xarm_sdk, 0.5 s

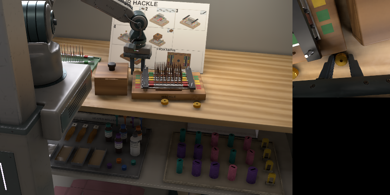R 553 -209 13, -1 0 -100, 2 100 0, 31. Base. Camera -883 -466 716, 86 13 -49, 16 -99 2
arm.set_servo_cartesian([552.6, -208.8, 12.9, 179.8, -0.5, 179.1])
arm.set_gripper_position(241)
base.move(0.0, 0.0, 0.0)

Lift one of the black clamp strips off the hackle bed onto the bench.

arm.set_servo_cartesian([550.8, -209.7, 37.5, 179.8, -0.5, 179.6])
arm.set_gripper_position(339)
